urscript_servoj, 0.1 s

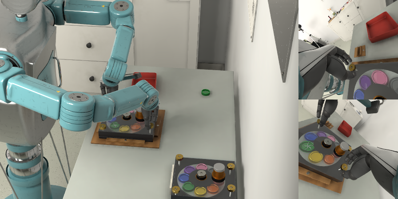R joints 98 30 -104 88 108 -42 -32, 520 -48 66, 0 0 -100, 18 98 0, 32, tips 15 23 124, 24 70 126, 6 71 125. L joints 100 7 -107 99 110 -103 -144, 351 79 66, 0 1 -100, 57 -82 0, 33, tips 15 -23 124, 24 -70 126, 6 -71 125. Torso joints 268. Base. Camera 690 -1465 1150, -10 82 -57, 99 12 -1
servoj([1.7062, 0.5249, -1.8186, 1.5428, 1.8910, -0.7284, -0.5538]) # right
rq_move(169) # right
set_thumb([0.015, 0.023, 0.124]) # right
set_index([0.024, 0.070, 0.126]) # right
set_middle([0.006, 0.071, 0.125]) # right
servoj([1.7434, 0.1221, -1.8687, 1.7307, 1.9154, -1.8059, -2.5047]) # left
rq_move(168) # left
set_thumb([0.015, -0.023, 0.124]) # left
set_index([0.024, -0.070, 0.126]) # left
set_middle([0.006, -0.071, 0.125]) # left
set_torso([0.268])
set_base([0.000, 0.000, 0.0000])

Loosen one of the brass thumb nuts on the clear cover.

servoj([1.7010, 0.5247, -1.8274, 1.5462, 1.8740, -0.7109, -0.5307]) # right
rq_move(170) # right
servoj([1.7324, 0.1198, -1.8754, 1.7250, 1.9038, -1.7997, -2.5073]) # left
rq_move(167) # left
set_thumb([0.015, -0.023, 0.125]) # left
